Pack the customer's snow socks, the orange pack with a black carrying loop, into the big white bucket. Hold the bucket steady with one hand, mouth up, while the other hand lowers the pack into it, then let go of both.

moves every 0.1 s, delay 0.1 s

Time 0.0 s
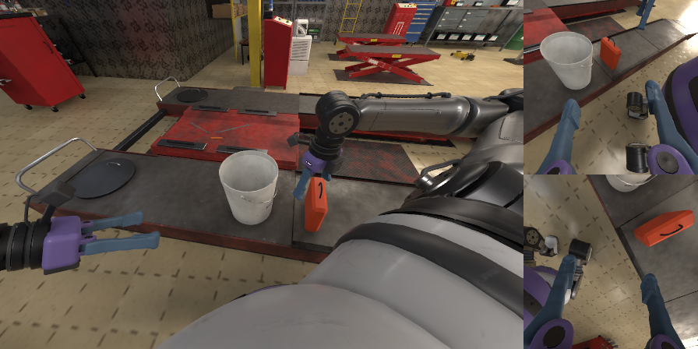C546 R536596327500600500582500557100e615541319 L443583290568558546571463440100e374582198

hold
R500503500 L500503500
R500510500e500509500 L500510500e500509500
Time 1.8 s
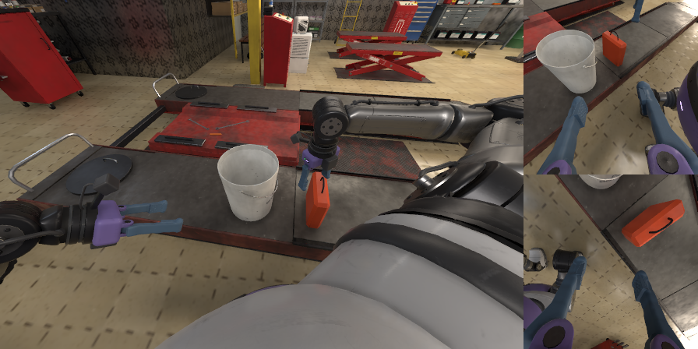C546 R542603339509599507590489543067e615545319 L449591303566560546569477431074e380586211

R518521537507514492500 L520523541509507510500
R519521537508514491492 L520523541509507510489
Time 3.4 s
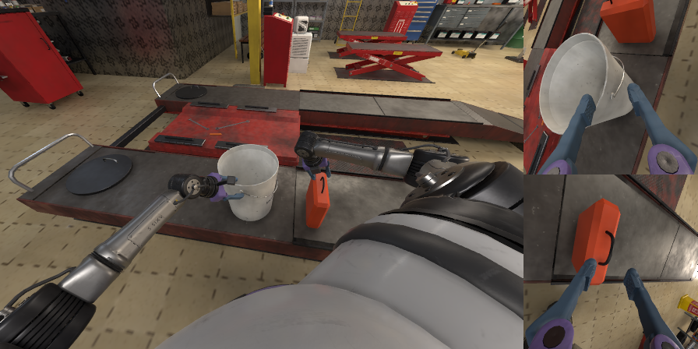C546 R564637375547587517588455484045e603574321 L478630353554567551539534414052e416588252

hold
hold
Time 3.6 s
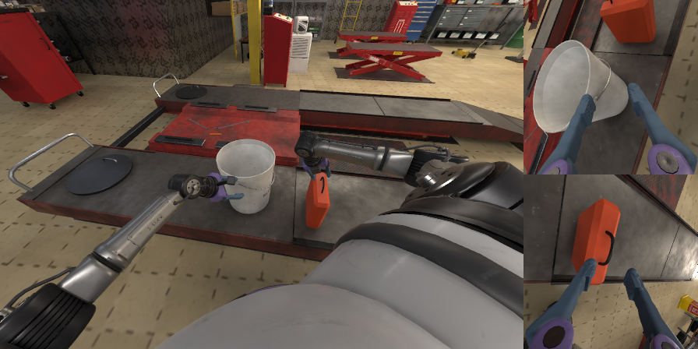C546 R564637375547587517588455484045e603574321 L478630354554567551538534414052e416588252

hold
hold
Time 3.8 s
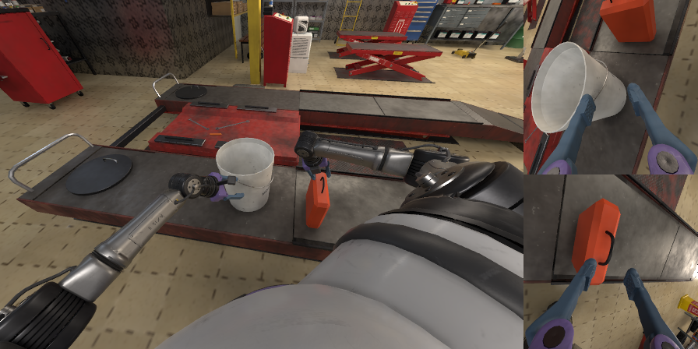C546 R564637375547587517588455484045e603574321 L478630354553568551538534414052e416588252

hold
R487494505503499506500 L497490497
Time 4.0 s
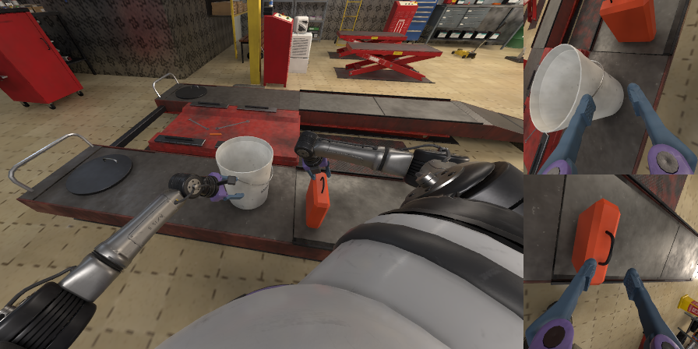C546 R564637375547587517588455484045e603574321 L478630354553568551538534414052e416588252

R474488509506498512503 L493480494
R467484511507497514500 L491473492
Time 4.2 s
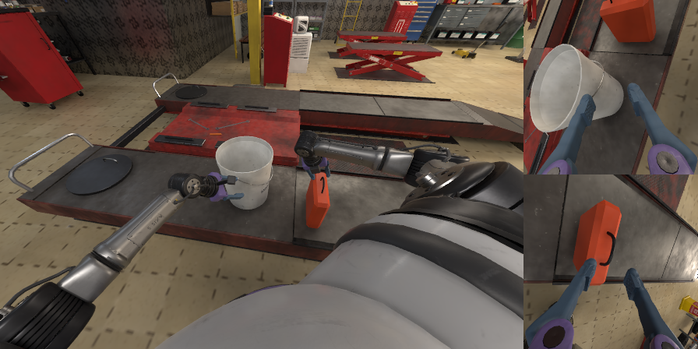C546 R562636376544588518590459483045e603574321 L477628353553568551538534414052e415588252

R465483512507497515504 L491471491
R463483513508497516500 L492472491
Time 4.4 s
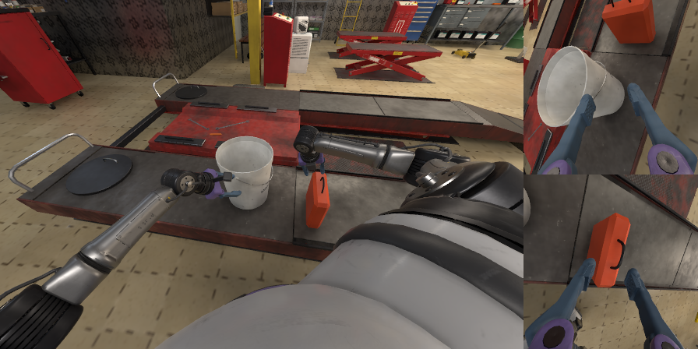C546 R555632379534591524594469483048e602574321 L475622351553567551538535414052e411586251

R463484513508497517500 L492475492
R463485514508497517500 L493480494
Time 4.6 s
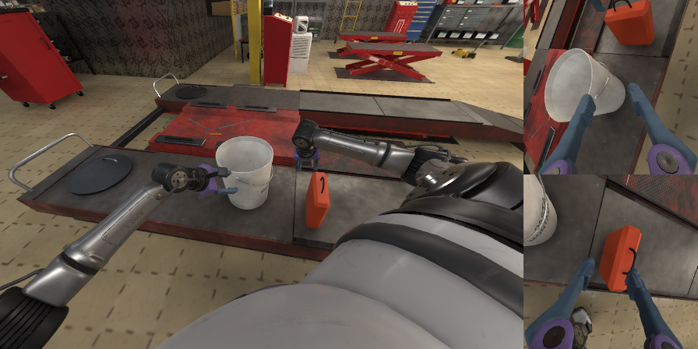C546 R547628382522593530597482484050e602575322 L473616349553567551538535414052e407585250

R463487515508497516500 L495484495
R462491516508497516500 L498491497
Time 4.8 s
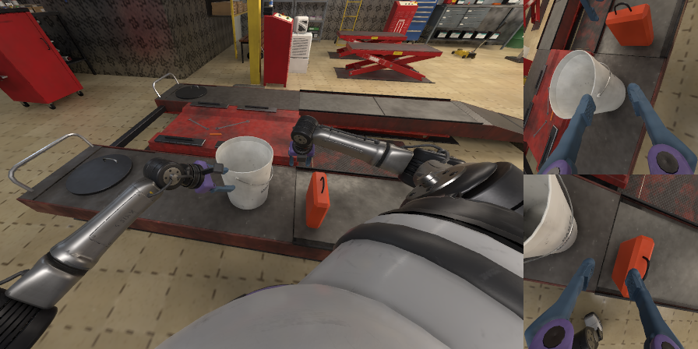C546 R538625385510593536599495485050e601576322 L472611348553568551538535414052e404583250

R463496517508498516503
R466504518508498516500e491512498 L500500500
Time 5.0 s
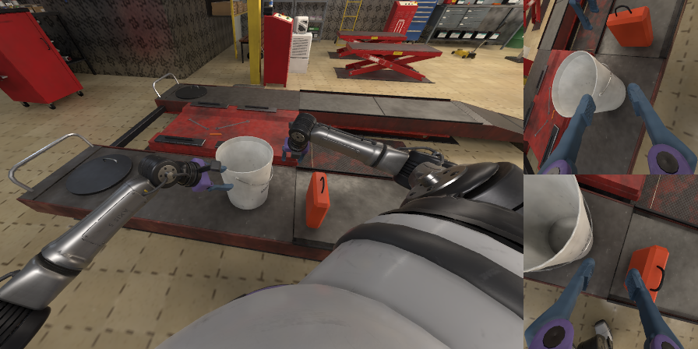C546 R530623388498591542599508488050e598578322 L471609347553567551538535414052e403582249

R471512518507497515500
R480517514505498511500
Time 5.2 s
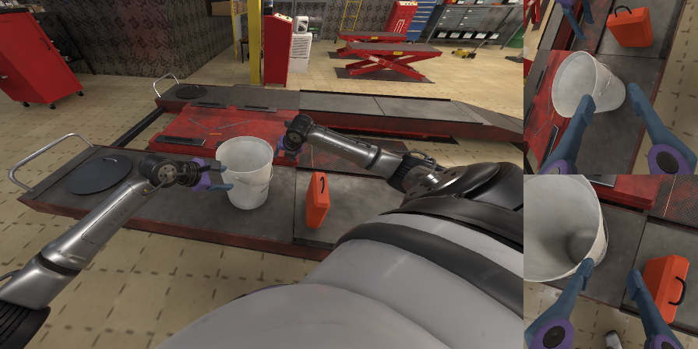C546 R522623392487587547597520490053e596581322 L471609347553568551538534414052e403582249

R490519510503499506500
R496513505502499503500
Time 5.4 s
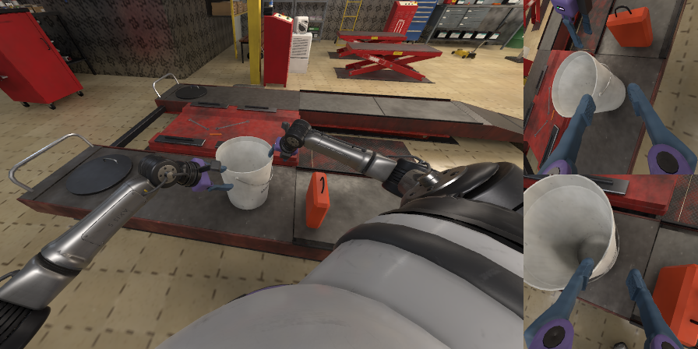C546 R517627396478584550595529492053e594584321 L471609347553568551538534414052e403582249

hold
hold
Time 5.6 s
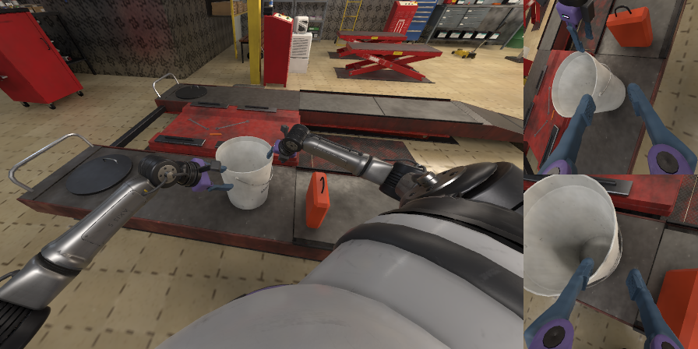C546 R516630397476583551595532493053e593586320 L471609347553568551538534414052e403582249

hold
R497511509500499500497
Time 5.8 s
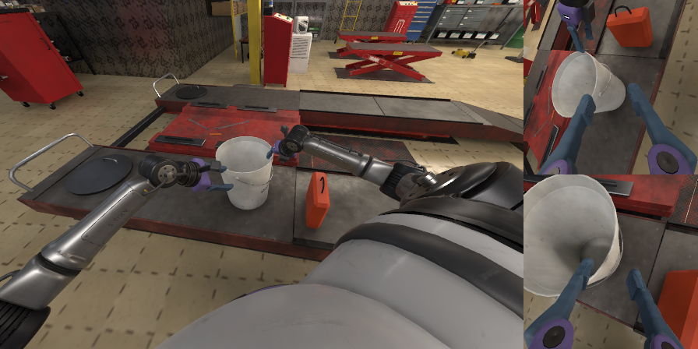C546 R516630397476582551595532494053e593586320 L471609347553568551538534414052e403582249

R493522518500498500485
R491527520
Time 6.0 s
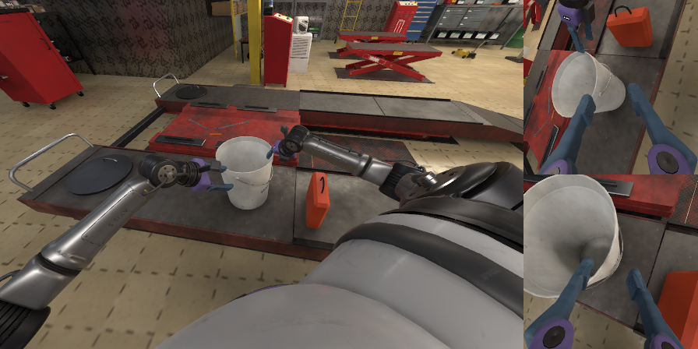C546 R516632399475582551595532494053e592587321 L471609347553568551538534414052e403582250

R492525518500499500491
R493521515
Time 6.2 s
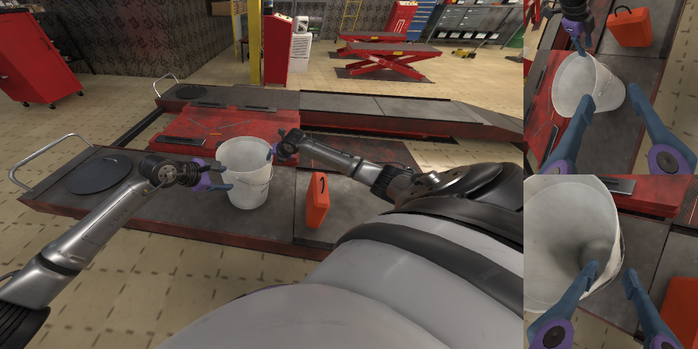C546 R514638403475583551595532495038e587589321 L471609347553568551538534414052e403582249

R495516512
R497508506
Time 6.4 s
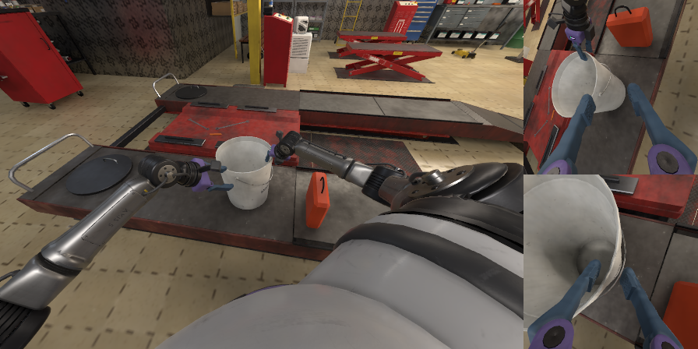C546 R512643407474583550595532496032e583591322 L471609347553568551538534414052e403582249

hold
hold
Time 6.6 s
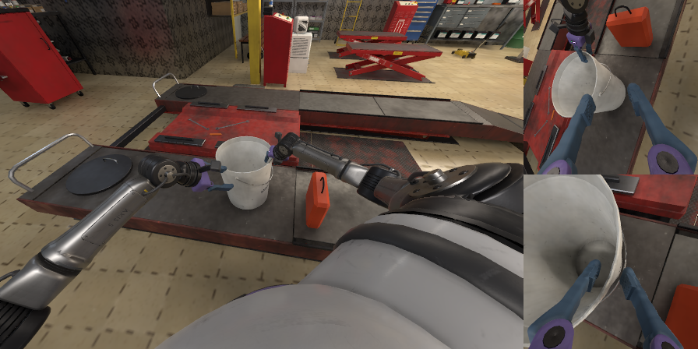C546 R512645408474583550595532496032e581592323 L471609347553568551538534414052e403582249

R501501500500500500468
hold
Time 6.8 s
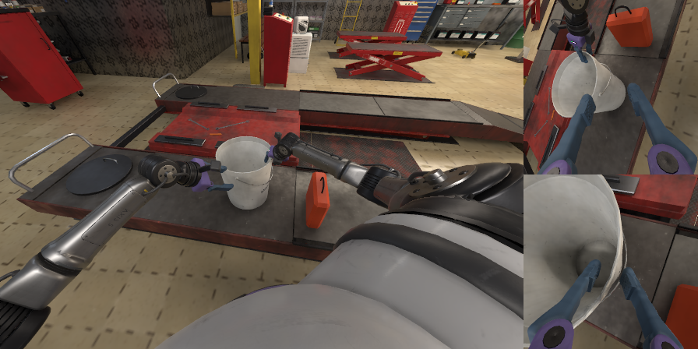C546 R512645408474582550595532496032e581592323 L471609347553568551538534414052e403582249

R500500500
hold
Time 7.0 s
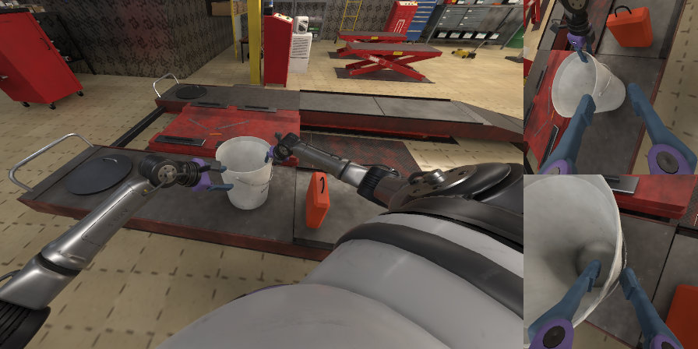C546 R512645408474582550595532496024e581592323 L471609347553568551538534414052e403582249

hold
hold
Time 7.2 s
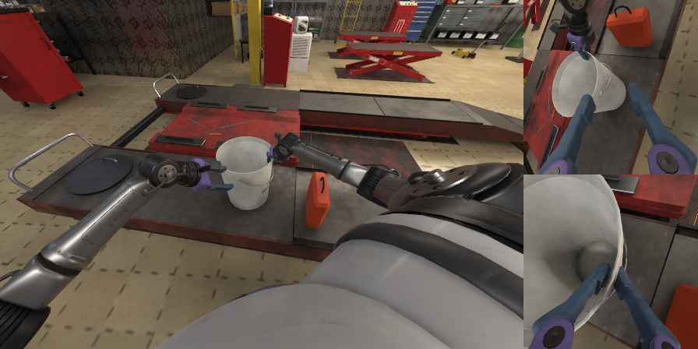C546 R512645408475583550595532496004e581592323 L471609347553568551538534414052e403582249

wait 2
R500492496
R499485491500498500500
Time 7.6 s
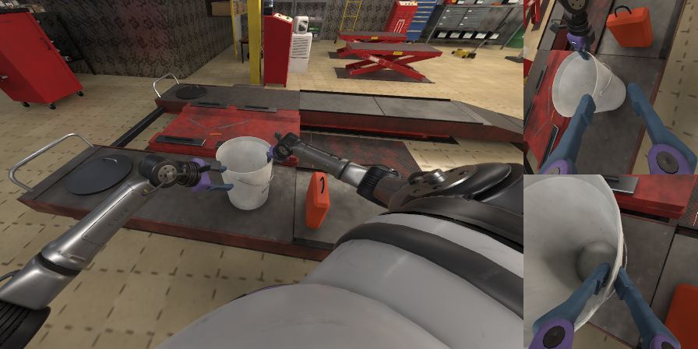C546 R512645408475583550595532496004e581592323 L471609347553568551538534414052e403582249

R499484482500495501500
R498489474501493503500
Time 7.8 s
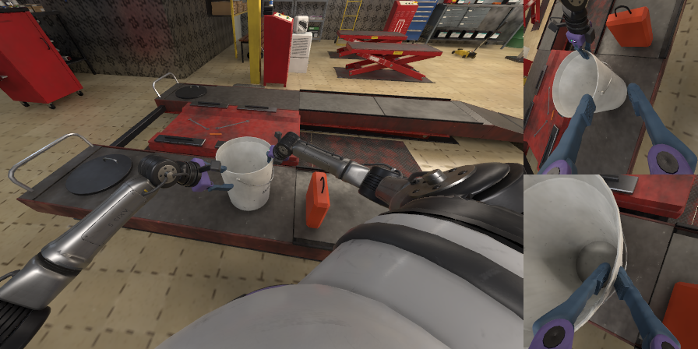C546 R512643406476583550595530496004e582591322 L471609347553568551538534414052e403582249

R499492469501493503500
R499495469501493503500
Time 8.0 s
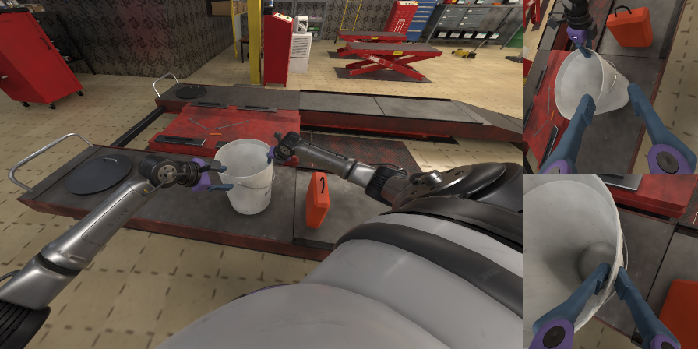C546 R512641400474583548596530501005e587590321 L471609347553568551538534414052e403582249

R499500473500493503500
R499505477500494503500
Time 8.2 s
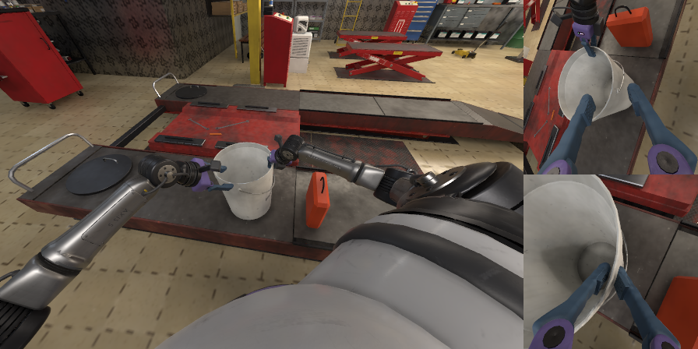C546 R512640393471583547595529507005e591589319 L471609347553568551538534414052e403582249

R499509486e509499494
R499510493500499503500e504501497
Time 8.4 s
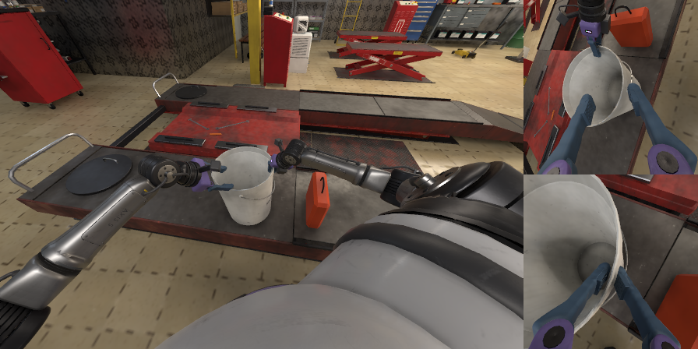C546 R512642388468583546595530511005e594589317 L471609347553568551538534414052e403582249

R500507497
hold
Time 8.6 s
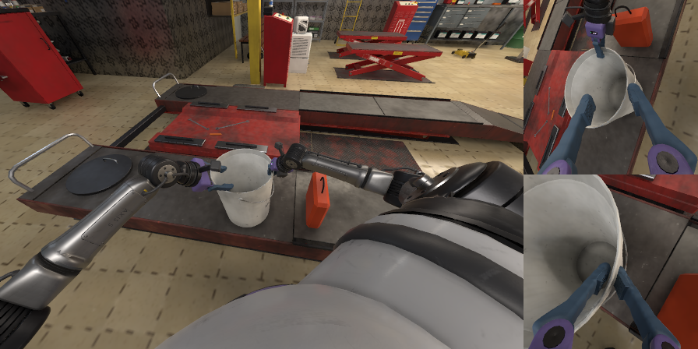C546 R511644387467582546594532512004e595589316 L471608347553568551538534414052e403582249

hold
hold
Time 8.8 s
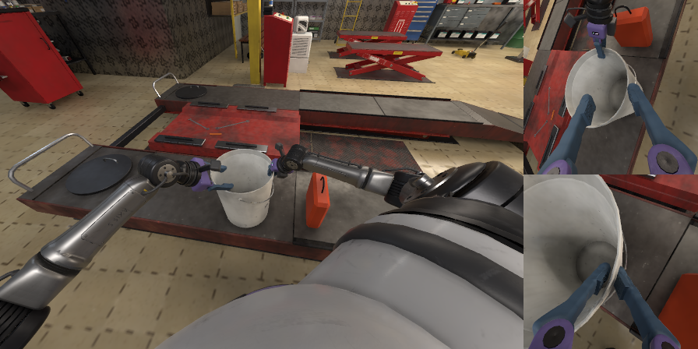C546 R511644386466582545594532512004e595589316 L471608347553568551538534414052e403582249

R500501500500500500540
R500501500500500500540
R499501500500500500540
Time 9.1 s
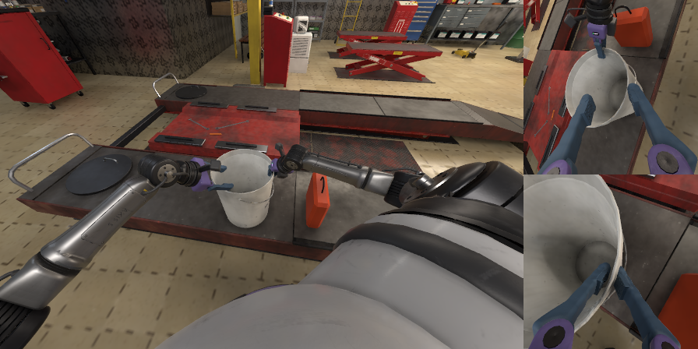C546 R511645387466582545594532512005e595589316 L471608347553568551538534414052e403582249

R500501500500500500537
hold
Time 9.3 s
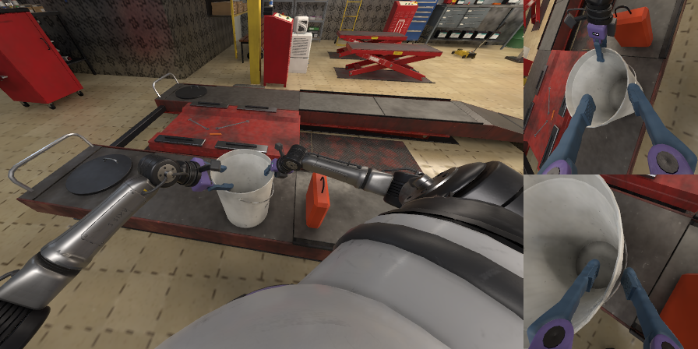C546 R511645387466582545594532512046e595589316 L471608347553568551538534414052e403582249

hold
R503494497
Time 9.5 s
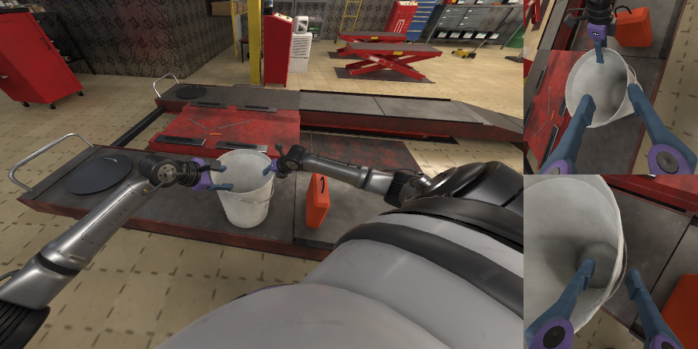C546 R511645387466582545594532512048e595589316 L471608347553568551538534414052e403582249

R508484491
R513476487499501498500
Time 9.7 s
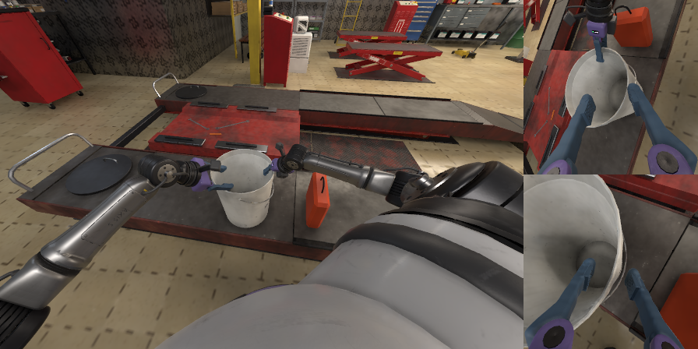C546 R512643386466582545594532512048e596588316 L471608347553568551538534414052e403582249

R518472484498502495500
R523473485497503492497
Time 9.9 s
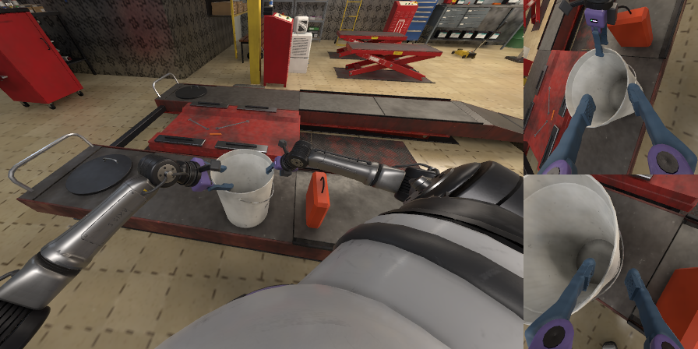C546 R515637382468583545595530511048e600585315 L471608347553568551538534414052e403582249

R527475486495505488500
R530479489493506485500 L503505500499499499500
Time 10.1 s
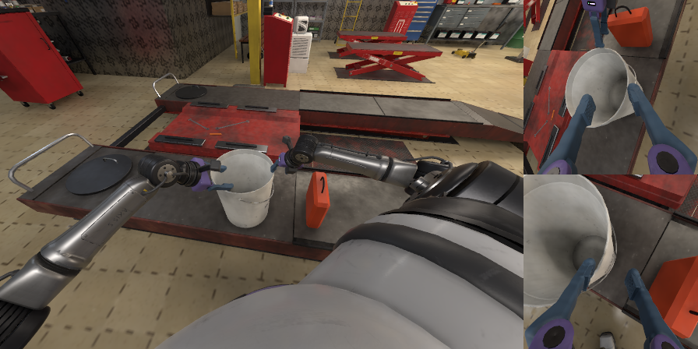C546 R521631379476586544597524508047e604580316 L471608347553567551538534414052e403582250

R532483491493506485500 L508514499498498499500
R535487493494506485500 L511523498498497499500
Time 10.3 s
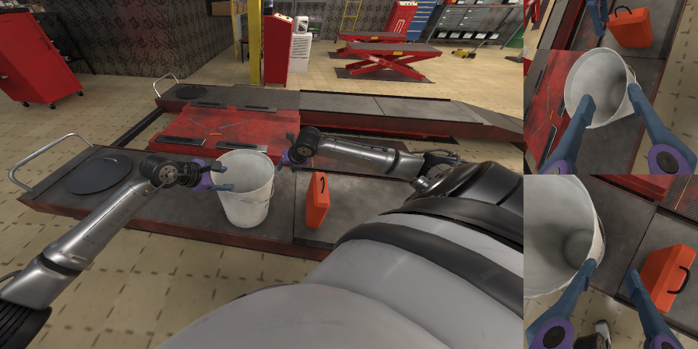C546 R528626377488591540599513502045e606575318 L472610347553568551539533414052e404583249

R538490495494506484500 L512528498497496499500
R538494496493506485500 L511530499497496499500
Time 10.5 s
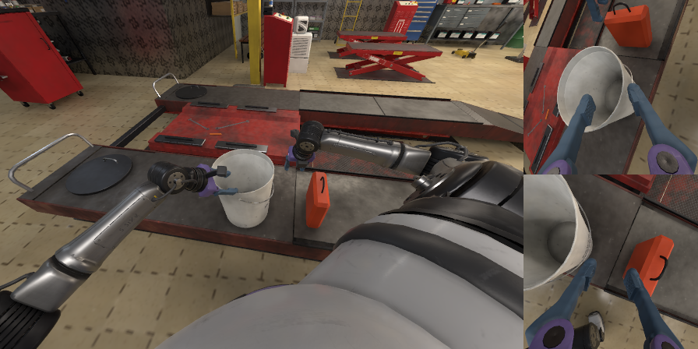C546 R535624375499593537600502497045e607571319 L475616347553568551542531415052e406585249

R539498498493507485500 L509529499497497499500
R539504499494507484500 L507524499497497499500e512511497
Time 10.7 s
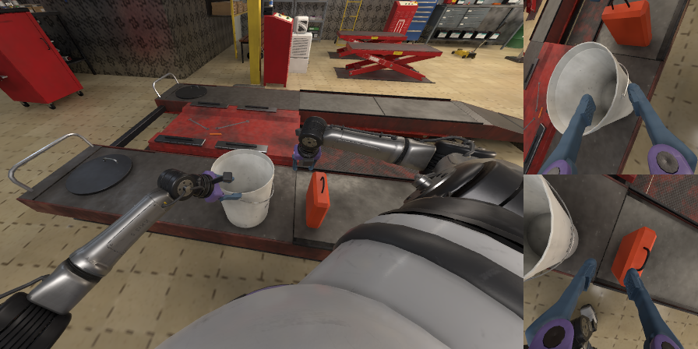C546 R544623374511594532599490493045e608568319 L477622346552569551544529415052e408587249

R537510500494506484500 L505520499498498499500
R533515501494506485500 L504513499
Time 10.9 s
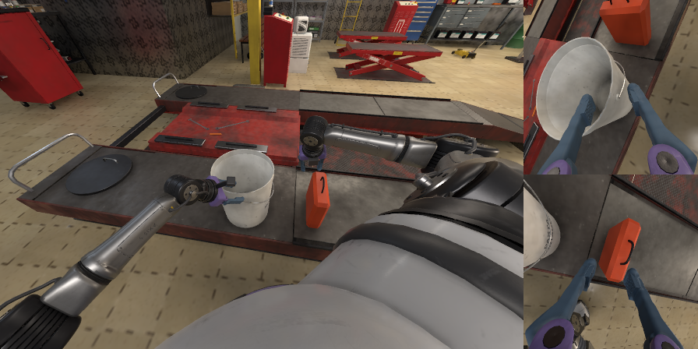C546 R552624374524593526597478489045e609566320 L478628346551570550546526415052e411590248

R527521501494506486500 L502506500
R520524501495505489500 L500502500
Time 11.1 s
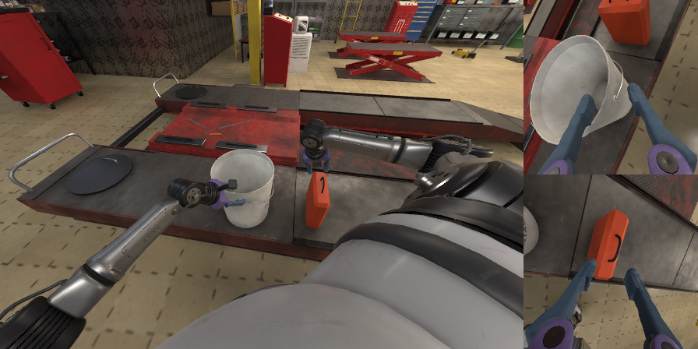C546 R559628374535591521593467486045e608567320 L479630346552570550547526415052e412591248

R513522502498503493500
R507515502
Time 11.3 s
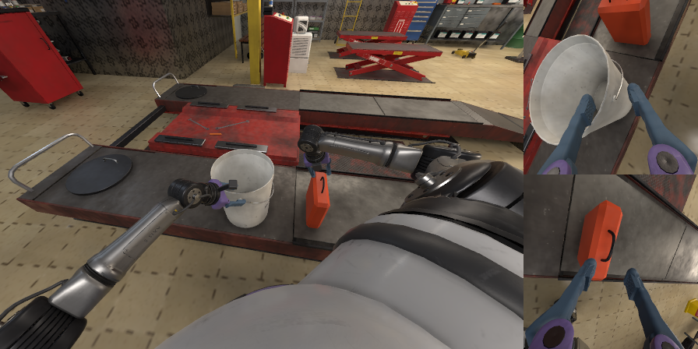C546 R563633374542589516590460484045e605571320 L479630346552570550547526415052e413591248

R503507500500500499500
R501502500
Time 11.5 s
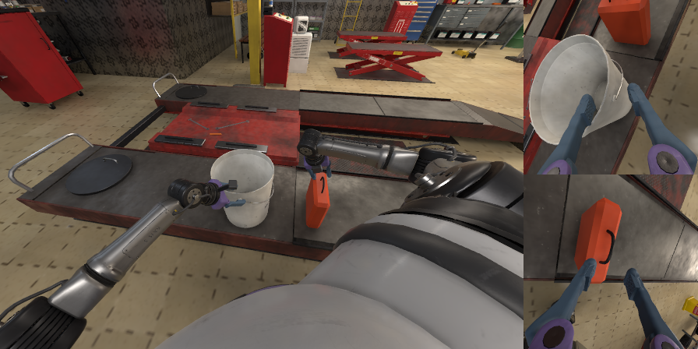C546 R564636375544588516590459483045e604573320 L479630346552570550547526415052e413591248

hold
hold
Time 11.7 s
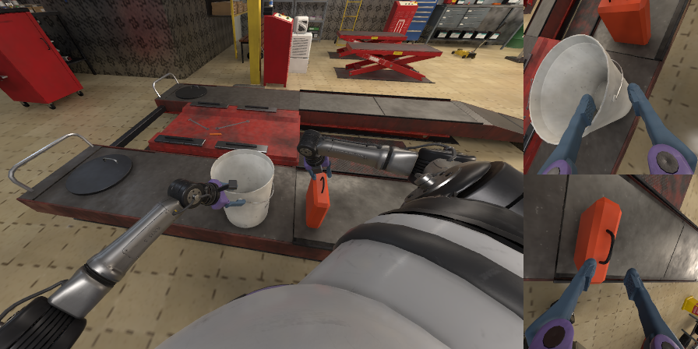C546 R564636375544588516589458484045e604573320 L479630346552570550547526415052e413591248

R506511503500500500497 L508510507500501500497
R512523505500500500491 L515520514500501500486
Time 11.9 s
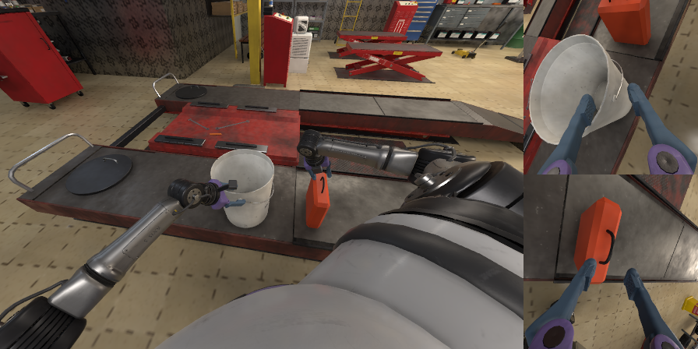C546 R565637375544588516589458483045e604573320 L479631347552570550546526415052e413591248

R514529506 L518524517500501500500
R513526506500500500496 L516523516500501500484
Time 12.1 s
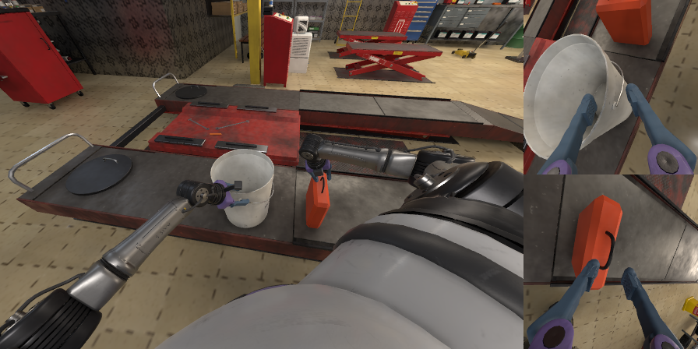C546 R568643376544588516589458484036e604574319 L483636350552570549546526415040e417591250

R511522505 L514520513
R508517504 L511514510
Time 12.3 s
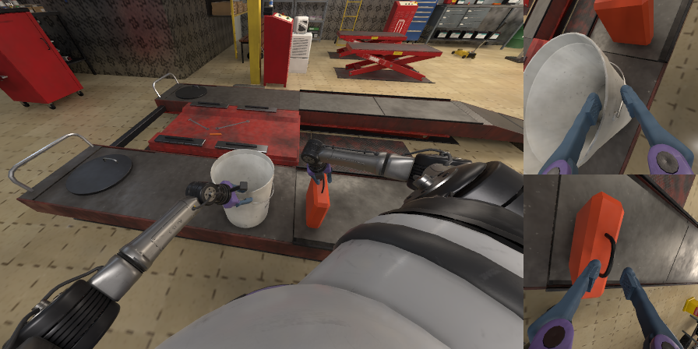C546 R571649377544588515589458484033e604576319 L487641353553570548545526414032e424591253

R504508502 L505507506
R501502500
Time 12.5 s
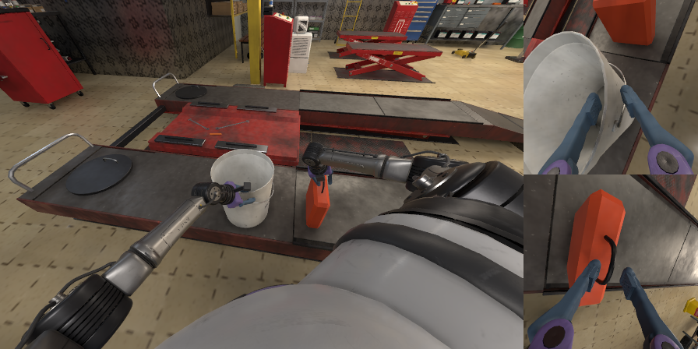C546 R572652378544588515589458483033e603577318 L489643355553570549545526414032e429590255

L500500500
R500500500500500500468 L500500500500500500468
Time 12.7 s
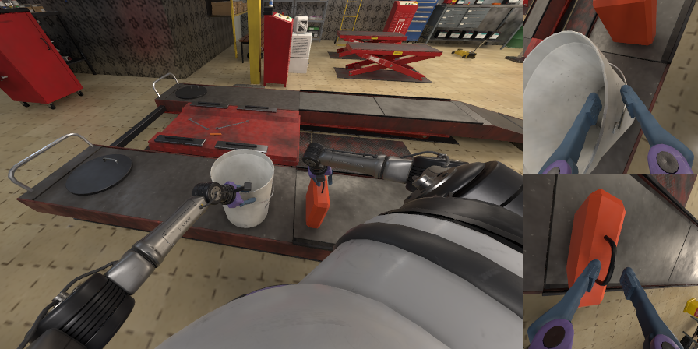C546 R572652378544588516589458484033e604577318 L489644355553570549545526414032e430590256

L500500500
hold
